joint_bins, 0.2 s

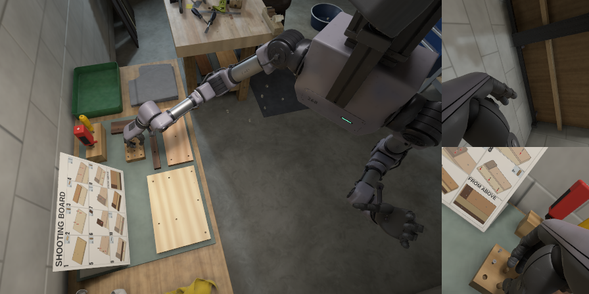R joints 7 40 75 21 -53 32, 488 -621 106, 0 0 -100, 82 -57 0, 15, tips 15 32 124, 22 62 125, 5 62 125, -11 40 66, -27 37 60. L joints -29 6 139 2 37 66, 320 243 528, 60 -62 50, -10 -68 -73, 96, tips 15 12 123, 26 -106 124, 5 -106 125, -16 -106 122, -40 -102 103. Torso joints 779. Base. Camera 694 35 1109, -39 -30 -87, -64 76 2

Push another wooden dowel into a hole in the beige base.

126 131 128 131 130 128 40 128 128 128 128 128 128 128 128 128 128 128 128 128 128 128 128 128 128 127 128 129 255 128 128 128 128 128 128 128 128 128 128 128 128 128 128 128 128 128 128 128
